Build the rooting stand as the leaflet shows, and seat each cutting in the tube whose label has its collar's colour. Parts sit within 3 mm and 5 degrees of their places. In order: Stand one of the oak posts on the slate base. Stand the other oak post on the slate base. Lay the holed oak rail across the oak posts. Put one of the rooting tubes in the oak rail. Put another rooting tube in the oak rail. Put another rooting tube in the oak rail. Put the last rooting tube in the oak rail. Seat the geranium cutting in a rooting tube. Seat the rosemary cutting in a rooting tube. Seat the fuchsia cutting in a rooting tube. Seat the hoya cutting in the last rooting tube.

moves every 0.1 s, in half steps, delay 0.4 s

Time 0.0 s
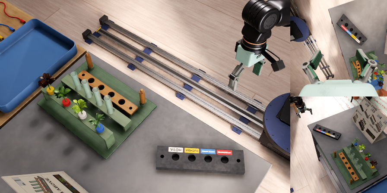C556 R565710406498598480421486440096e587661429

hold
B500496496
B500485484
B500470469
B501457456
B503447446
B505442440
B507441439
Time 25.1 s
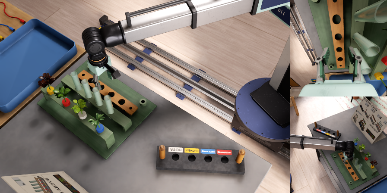C556 R445768449501600500435500424056e468711457

hold
hold
hold
R503518499
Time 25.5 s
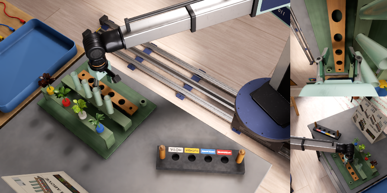C556 R444772450500600500436500423056e468713457

R503534499
R503546499
R503546499
R503538499
R500530500
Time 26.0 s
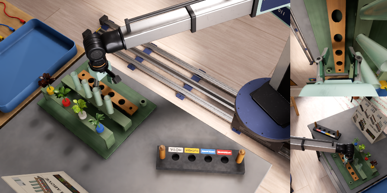C556 R445774449500600500436500423056e468715457

R500518500
hold
hold
R500500500500498500460
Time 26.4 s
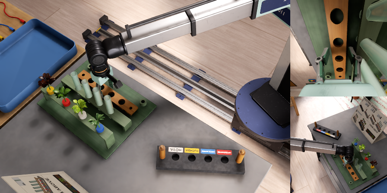C556 R445781449500600500436500423056e468721457

R500500500500498500460
R500500500500500500460
R500500500500500500460
R500500500500500500490
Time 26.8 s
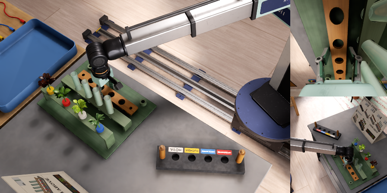C556 R445782449500600500437500423056e468722457

R500500500500500500490
R500500500500500500490
hold
hold
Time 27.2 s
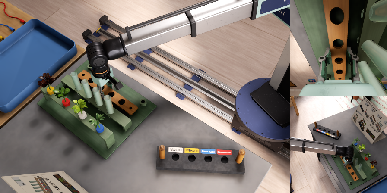C556 R445782449500600500437500422043e468722457

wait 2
R500478500
R500452500
R500422500
R500402500
R500392500
R500388500
R503388499500498500500
R503388497500496500500
